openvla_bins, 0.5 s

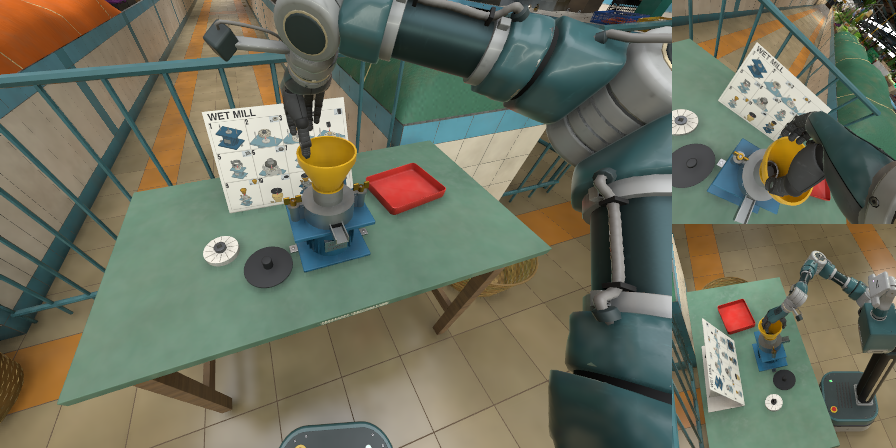R -66 -159 457, 0 68 74, -30 -70 64, 70, tips 15 4 124, 21 89 125, 4 89 125, -13 90 122, -27 89 109. Base. Head -3 47. Camera 566, 0 -67 -74

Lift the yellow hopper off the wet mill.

155 126 149 128 128 128 184 128 128 128 128 128 128 128 128 128 128 128 128 128 128 128 128 128 128 128 128
